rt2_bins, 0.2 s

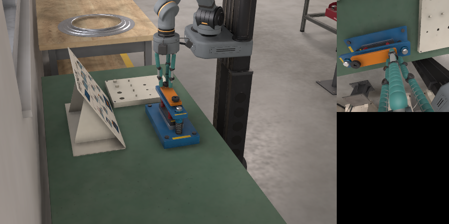R 345 430 168, 0 0 -100, 59 -81 0, 29. Base. Camera 643 1928 879, -18 -86 -48, -98 20 1

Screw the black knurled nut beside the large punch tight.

0 128 128 128 129 128 43 209 128 128 128
